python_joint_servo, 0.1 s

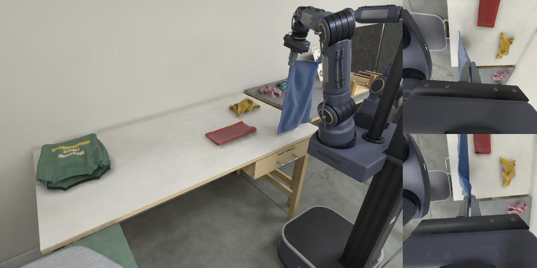R joints 25 -3 45 103 -2 69 -73, 376 -115 1238, 19 34 -92, 98 1 20, 5. L joints -7 1 26 98 -20 79 123, 375 126 1255, 21 -9 -97, 98 0 21, 3. Torso joints 593. Base. Camera -446 1163 1589, 74 -45 -50, -54 -84 -3
right.servo_j([0.432, -0.051, 0.792, 1.798, -0.029, 1.199, -1.275])
right.gripper.move(0.005)
left.servo_j([-0.117, 0.021, 0.447, 1.708, -0.348, 1.383, 2.150])
left.gripper.move(0.003)
torso.move(0.593)
base.move(0.000, 0.000, 0.000)

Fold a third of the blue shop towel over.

right.servo_j([0.433, -0.051, 0.786, 1.837, -0.028, 1.158, -1.278])
right.gripper.move(0.000)
left.servo_j([-0.108, 0.012, 0.437, 1.750, -0.346, 1.342, 2.143])
left.gripper.move(0.000)
